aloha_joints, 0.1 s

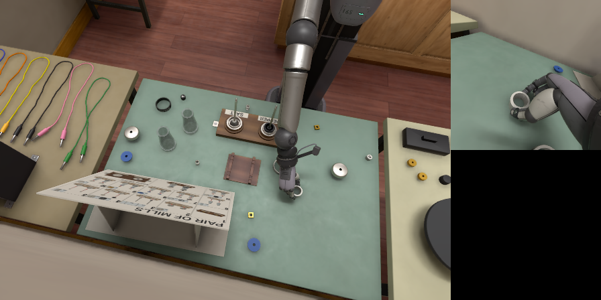R joints 89 4 13 39 46 -14 -30, 706 -68 21, 8 49 -87, 99 -16 0, 21, tips 13 14 104, 13 59 105, 5 36 54, -8 31 51. Torso joints 809. Base. Camera 996 -262 897, -40 -7 -91, -22 98 2
[1.562, 0.062, 0.226, 0.689, 0.797, -0.240, -0.525, 0.26, 0.013, 0.014, 0.104, 0.013, 0.059, 0.105, 0.005, 0.036, 0.054, -0.008, 0.031, 0.051, 0.809, 0.000, 0.000, 0.000]

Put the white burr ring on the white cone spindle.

[1.711, 0.106, 0.263, 0.887, 0.796, -0.185, -0.561, 0.08, 0.013, 0.026, 0.102, 0.014, 0.048, 0.103, 0.005, 0.036, 0.054, -0.008, 0.031, 0.051, 0.809, 0.000, 0.000, 0.000]
